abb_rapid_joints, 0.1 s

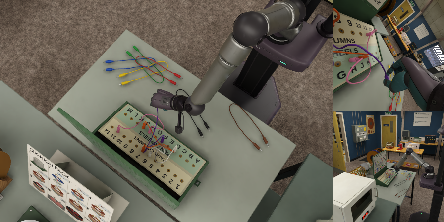R joints 10 56 0 90 100 -48 -63, 576 -237 939, -13 -29 -95, 41 -89 21, 1, tips 16 36 124, 18 57 126, 6 45 63, -10 43 56, -22 42 51. Torso joints 790. Base. Camera 910 75 2192, -25 -20 -95, -61 80 -1
MoveAbsJ [9.8,55.6,0.1,89.8,100.3,-48.0,-63.4], vmax, fine, tool0;
g_MoveTo 0.8;
Set_thumb [15.5,35.6,123.5];
Set_index [18.2,57.5,125.7];
Set_middle [6.5,45.4,62.6];
Set_ring [-10.1,43.4,55.6];
Set_little [-21.9,41.7,50.5];
Set_torso [790.5];
Set_base [0.0,0.0,0.0];

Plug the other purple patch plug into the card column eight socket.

MoveAbsJ [1.9,52.6,-8.1,101.6,68.9,-45.6,-26.5], vmax, fine, tool0;
g_MoveTo 0.1;
Set_thumb [19.5,52.6,117.5];
Set_index [18.8,40.1,118.3];
Set_middle [6.5,45.4,62.5];
Set_ring [-10.2,43.6,55.4];
Set_little [-21.5,41.7,50.5];
Set_base [0.0,-0.1,0.0];
